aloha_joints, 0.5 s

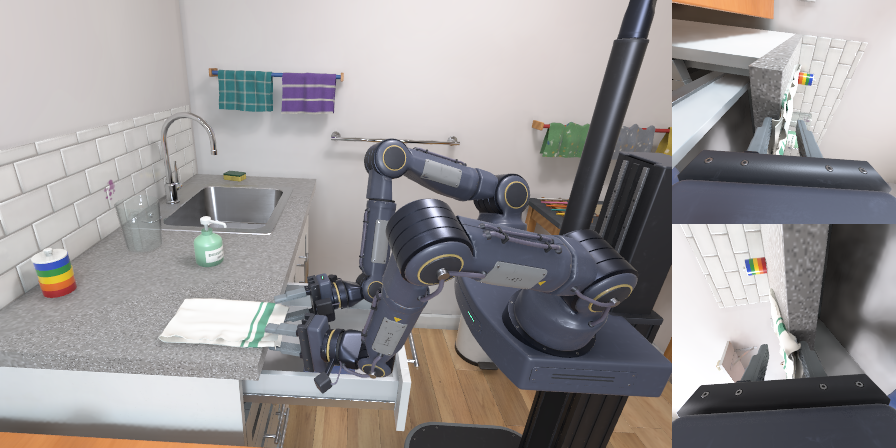R joints -17 78 1 97 3 -72 -108, 613 51 921, 94 30 -14, -14 0 -99, 44. L joints 15 67 3 107 -27 -70 -107, 612 149 921, 95 -28 -14, 14 1 99, 35. Torso joints 592. Base. Camera 469 779 1451, 3 -92 -39, -100 -5 3
[0.269, 1.164, 0.060, 1.864, -0.478, -1.221, -1.866, 0.31, -0.292, 1.364, 0.015, 1.694, 0.051, -1.256, -1.892, 0.40, 0.592, 0.000, 0.000, 0.000]

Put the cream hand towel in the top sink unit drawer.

[0.261, 1.149, 0.061, 1.861, -0.469, -1.202, -1.866, 0.31, -0.294, 1.357, 0.013, 1.688, 0.049, -1.249, -1.891, 0.31, 0.592, 0.000, 0.000, 0.001]
